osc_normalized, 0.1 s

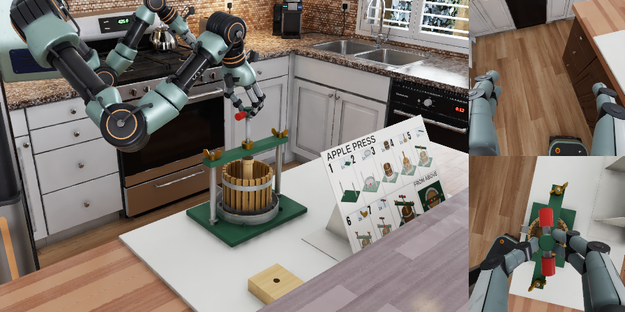R 543 -343 332, 32 22 -92, 55 -83 -1, 16, tips 0 -18 145, 12 15 146, -12 14 146. L 596 260 366, 67 3 -74, 1 -100 -3, 126, tips 0 75 145, 12 -74 147, -12 -74 147. Base. Camera 95 -1455 746, 32 85 -42, 94 -35 0

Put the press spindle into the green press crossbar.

[-0.002, 0.001, -0.027, 0.000, 0.000, 0.000, 0.98, 0.000, 0.000, 0.000, 0.000, 0.000, 0.000, 0.000, 0.000, 0.000, 0.000, 0.000, 0.000, 0.000, 0.000, 0.000, -1.00, 0.000, 0.000, 0.000, 0.000, 0.000, 0.000, 0.000, 0.000, 0.000, 0.000, 0.000, 0.000]
